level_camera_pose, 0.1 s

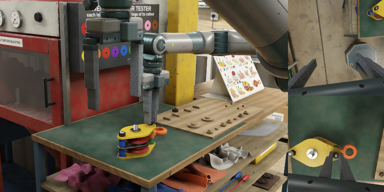R 29 381 1164, -1 100 0, 71 1 71, 18. L -57 192 738, 0 100 0, 58 0 81, 128. Base. Camera 474, 0 25 97, 100 -2 0
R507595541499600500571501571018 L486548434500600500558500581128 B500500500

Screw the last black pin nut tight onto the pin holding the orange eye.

R507595541499600499599501515009
